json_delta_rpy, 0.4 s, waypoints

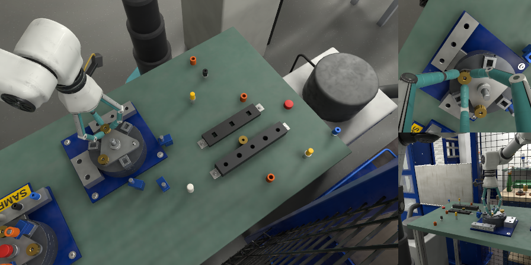R 227 -459 89, 0 0 -100, 95 -32 0, 22, tips 0 -17 199, 15 9 199, -16 9 199. Base. Camera 593 -598 742, -21 35 -91, 86 51 -1

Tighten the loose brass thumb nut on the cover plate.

{"arm": {"position": {"x": 0.4, "y": 0.0, "z": 0.2}, "rotation": {"roll": 0.1, "pitch": 0.0, "yaw": -11.3}, "grip": 0.03, "thumb": {"thumb_x": 0.0, "thumb_y": 6.3, "thumb_z": -1.9}, "index": {"index_x": -6.2, "index_y": -3.8, "index_z": -1.5}, "middle": {"middle_x": 7.2, "middle_y": -5.3, "middle_z": -2.6}}, "base": {"forward": 0.3, "left": 0.0, "turn_left": 0.0}}
